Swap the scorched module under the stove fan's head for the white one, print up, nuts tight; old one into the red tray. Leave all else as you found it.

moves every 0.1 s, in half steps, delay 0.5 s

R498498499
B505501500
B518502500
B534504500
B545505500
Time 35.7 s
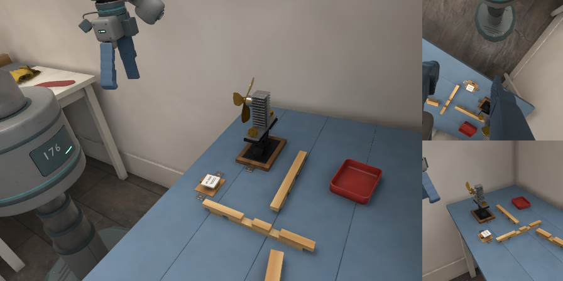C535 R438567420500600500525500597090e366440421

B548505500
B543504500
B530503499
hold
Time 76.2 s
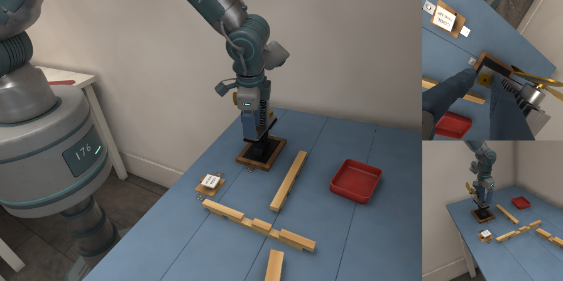C535 R514607411505597524537476590034e442479405

hold
hold
hold
R498498501499494498500
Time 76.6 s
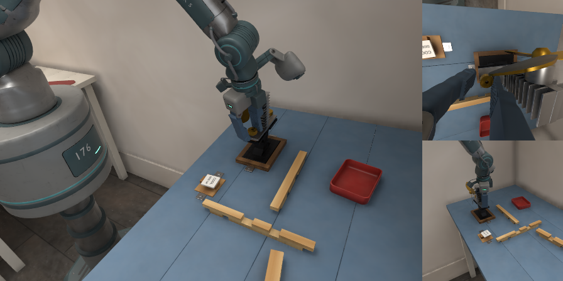C535 R515609409515597520578476558034e441477405

R496498501498468499500
R493498504498436499500
R489498505497408497500
R487498506496390493500
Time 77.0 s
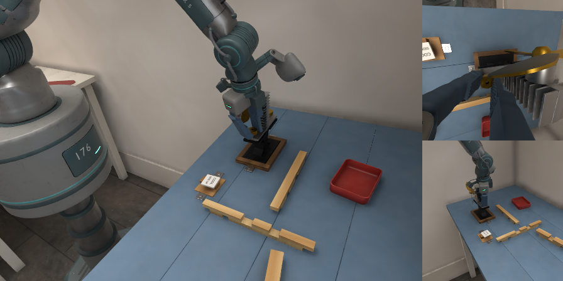C535 R515610409515597521578476557022e441477405

R485498504497382490500
R484498502500382492500
R483498498503382495500
R484500496501380498500
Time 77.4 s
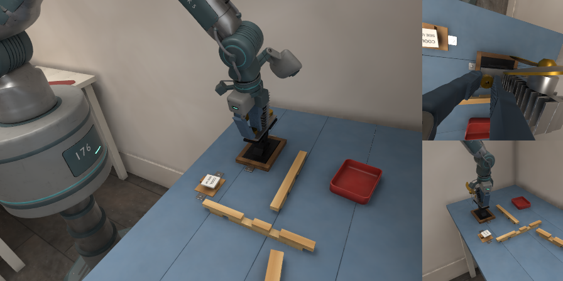C535 R514609410509597523556476579022e442479404

R486500493499380498500
R487500491500382500500
R490500492500396500500
R492500494500416500512
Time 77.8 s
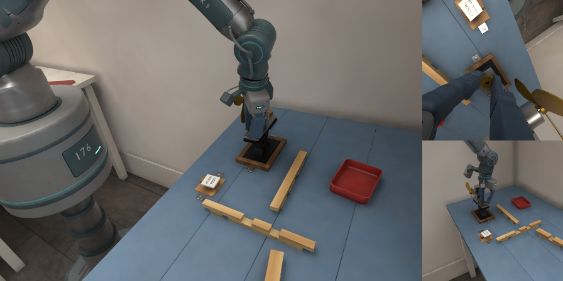C535 R512609411493597523476476594022e444483405

R495500495500452500500
hold
R498500501500498500500
R498496501500502500500
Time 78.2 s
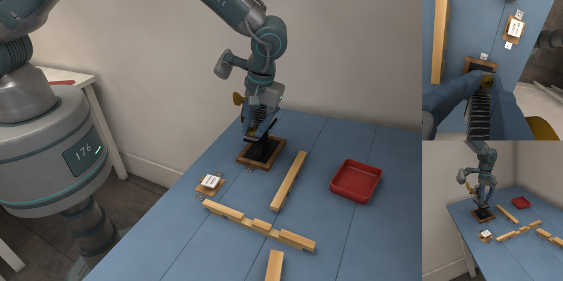C535 R509609409478597510413476542022e448488408

R497490503500516500500
R495484505502536499500
R498482509502568499500
R503484510500596500500
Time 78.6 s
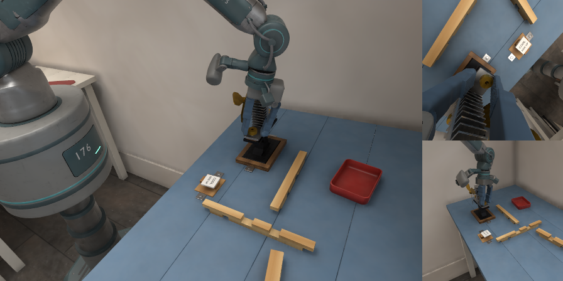C535 R509609408476597503404476515034e449489410

R506490509500610500500
R510496508502614499500
R512496505500614500500
R511496503501612502500
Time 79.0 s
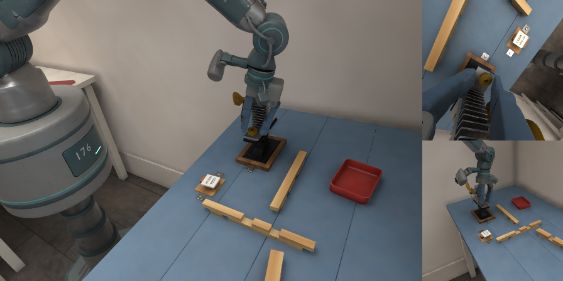C535 R508608409477597508408476532034e448488410

R513496501501610504500
R514498496502610506500
R515502494502610506500
R510506491503606505500
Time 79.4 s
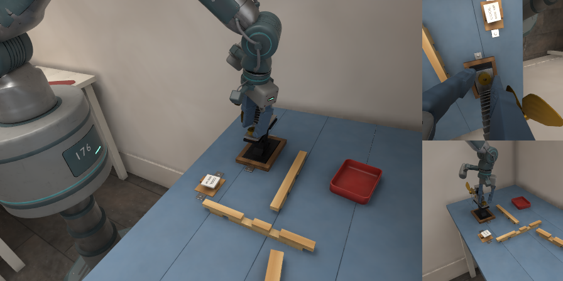C535 R511607411489597522459476588034e445483406

R504512491502582501500
R500512492502552499476
R497506497500524500500
hold
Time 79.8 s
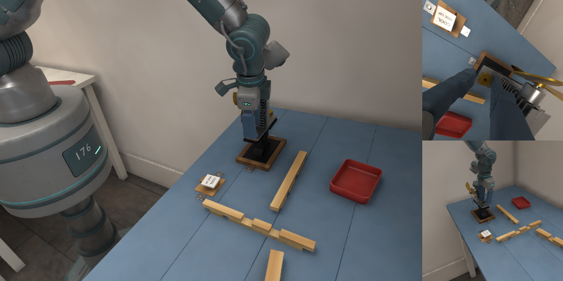C535 R514607411505597524537476590034e442479405

hold
hold
R498498501
R498498501499494498500
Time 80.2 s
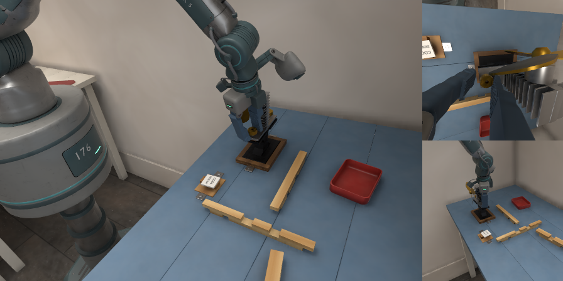C535 R515609409515597521578475558034e441477405

R495498503499466498500
R493498506498436499500
R489498507497408497500
R485498506496390493500
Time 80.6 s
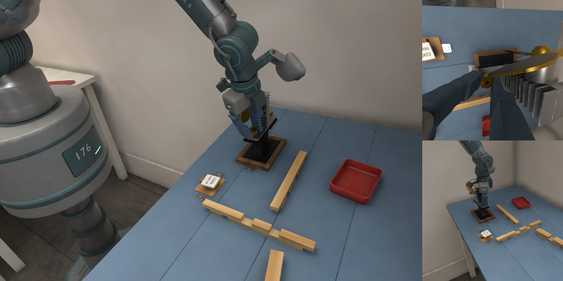C535 R515609409515597520578476557022e441477405

R485498504497382490500
R484498502500382492500
R483500498501382496500
R482500496501380498500
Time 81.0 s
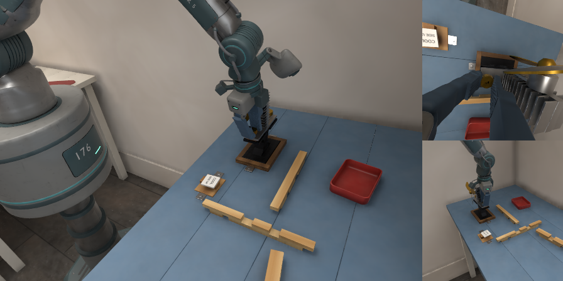C535 R514609410509597523556476579022e442479404

R484500494500380500500
R487500491500382500500
R491500490500396500500
R494500491498418501500
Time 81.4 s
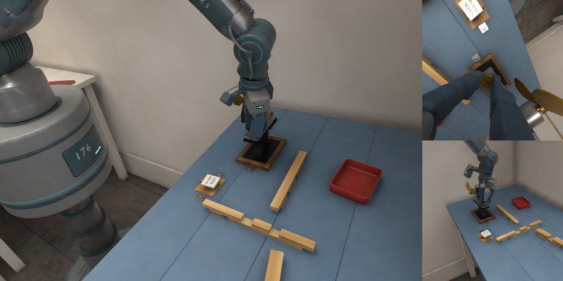C535 R512609411494597523475476594022e444483405

R495496495498452501500
R498492499
hold
hold
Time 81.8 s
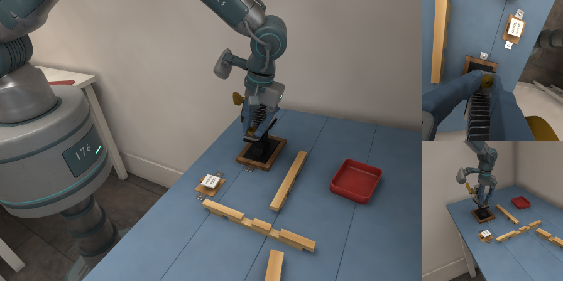C535 R509609409479597511412476542022e448488408

hold
R498488499
R498476499
R498464499
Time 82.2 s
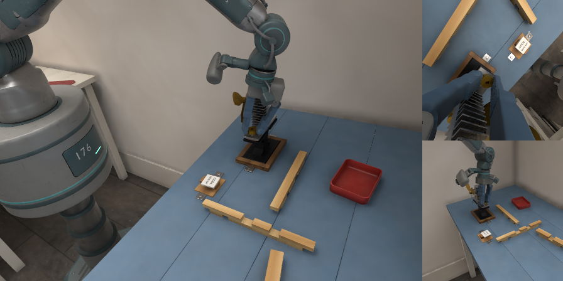C535 R509609408476597503404476514022e448488411

R496460499
R496462501
R498468501
R498480501
hold
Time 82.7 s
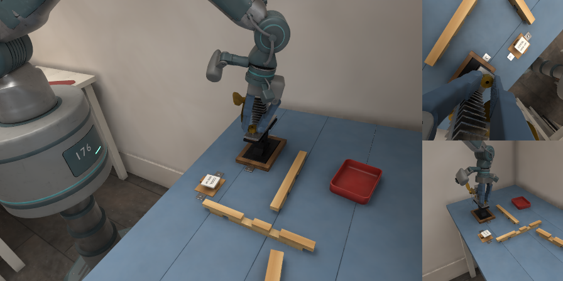C535 R509606408476597503404476515022e448487411

R498496499
hold
hold
hold
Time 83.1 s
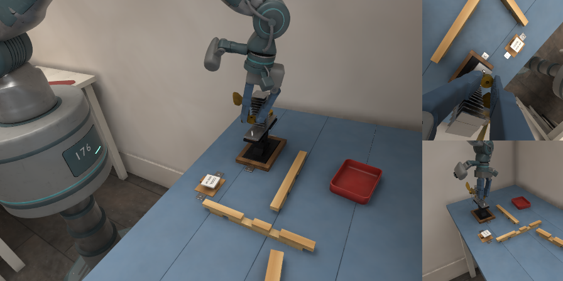C535 R509599408476597503404476515022e445483411

R495508483
R491522461
R485542438501500498500
R482558426
R480574425
R484584432
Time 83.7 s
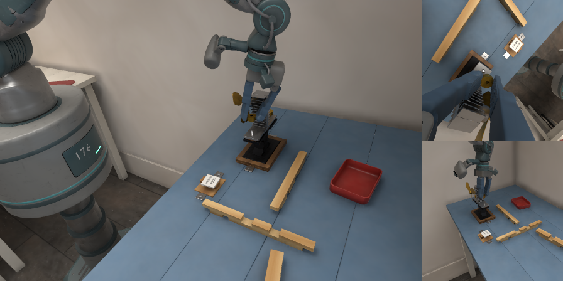C535 R509598408476597503404476515022e445483411

R485588444498500501500
R488586458
R493572475
R495554491
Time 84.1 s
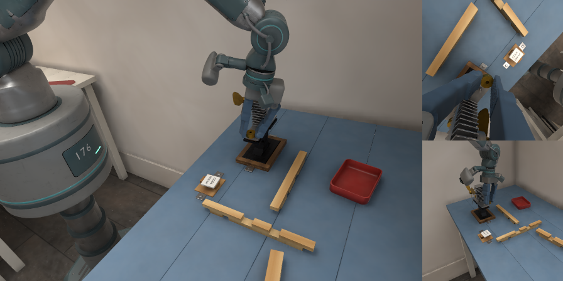C535 R507607397477597504404477515022e446486404

R498534501
R498522501
R498510501
hold
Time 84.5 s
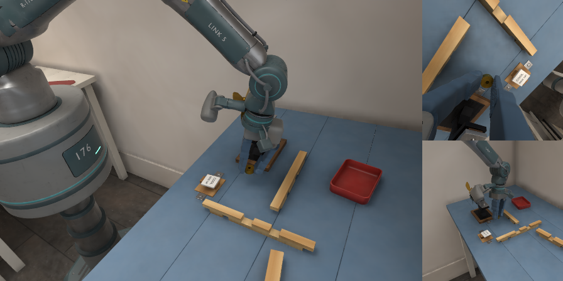C535 R504626384476597504404476515022e451498396

hold
R498498501501500502512
hold
hold
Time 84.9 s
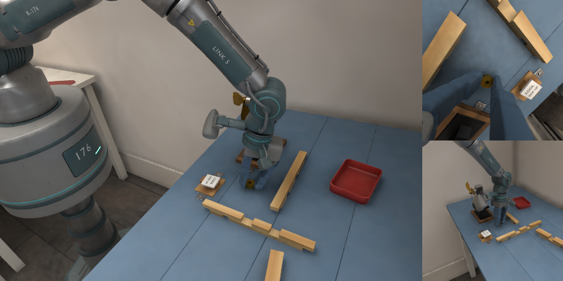C535 R504635383477597504404476515022e453505395

hold
hold
hold
R496480501
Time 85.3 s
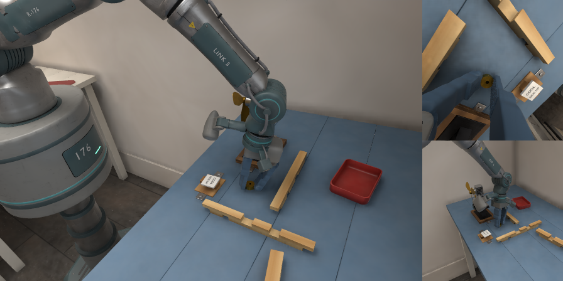C535 R504636383476597504404476515028e453505395

R497460503499500498500
R504438507499504496500
R514428515499510496504
R535422528498518494500
R550420540498526492500
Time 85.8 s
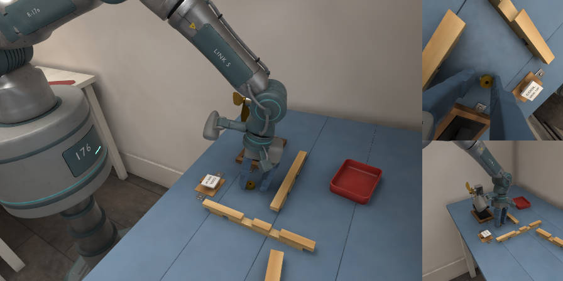C535 R504636383476597504404475515034e453506395

R559418548499530490500
R559418550499532488500
R559418550501532487500
R559416548503532487500
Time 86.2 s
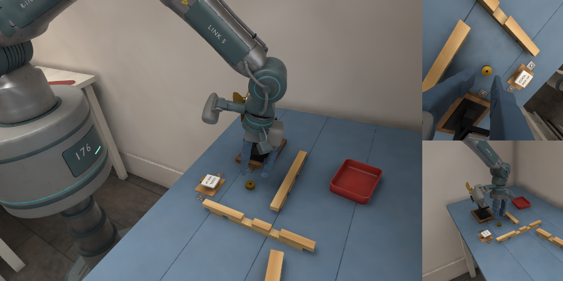C535 R506623385479598504404478520036e451497397

R559418550505534486500
R558420555505536488500
R551426567508536492500
R541434576509538495500
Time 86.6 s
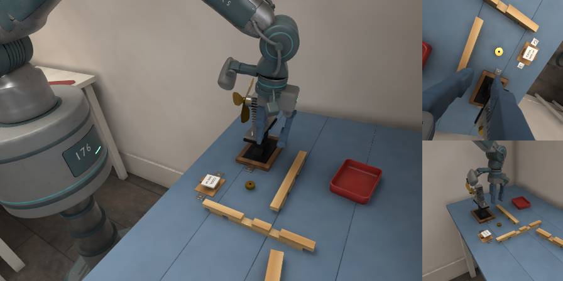C535 R519606395488599506410486541038e448490402

R513462588511536503500
R488494592511532511500
R463522587509526518500
R453536573506518521500
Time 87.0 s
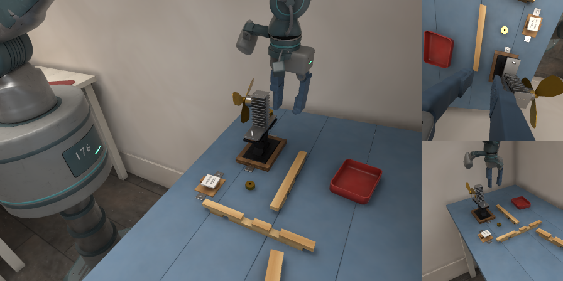C535 R531589407498599511422492562038e446485407

R456534551505512517500
R470522535503506510500
R483508515501504504500
hold
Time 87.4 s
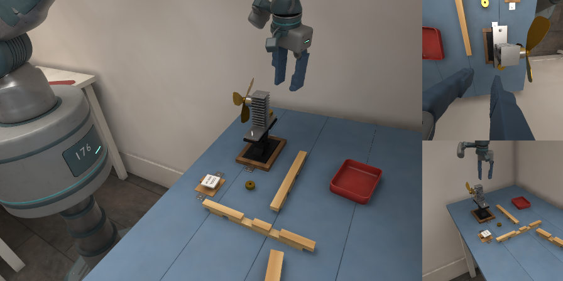C535 R533584426497598518441484579038e446484414

hold
R498496499502498499500
hold
hold
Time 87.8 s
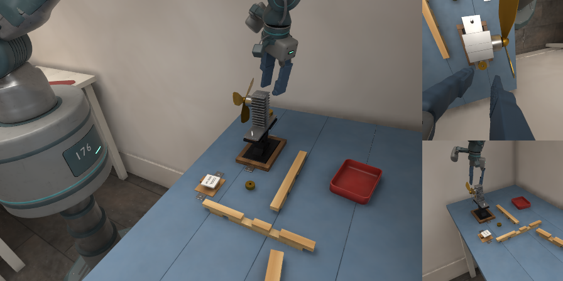C535 R526590436488597520450477583038e447486419

hold
hold
hold
R497496497
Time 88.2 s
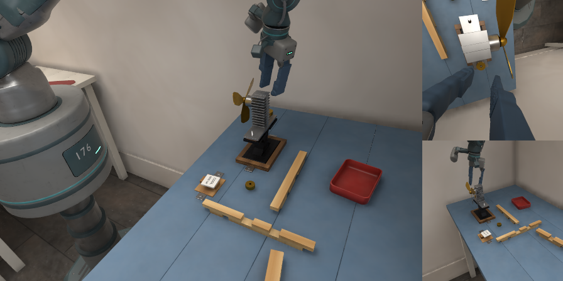C535 R526590436488597521450476583038e447486419

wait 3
R497516495500502500496
R494538491
R494558491
R496566493
R497560495
R497546497
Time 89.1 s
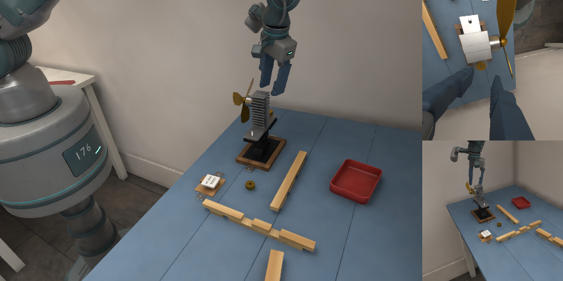C535 R526590436488597521450476583038e447486419

R497530497
R497522497
R497510497
hold
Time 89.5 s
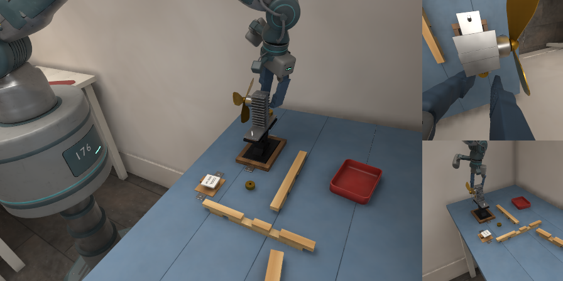C535 R525601435488597521451476583034e450491419

R499498498500500500476
hold
hold
hold
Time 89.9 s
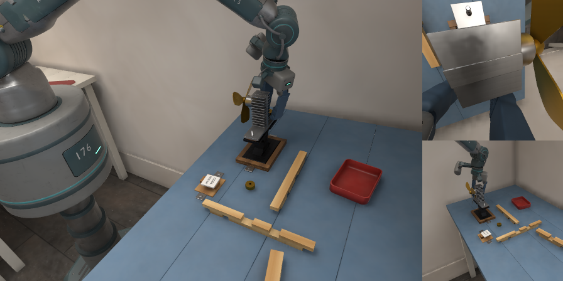C535 R525610434488597521450476583034e452496418

R498498499
hold
hold
hold
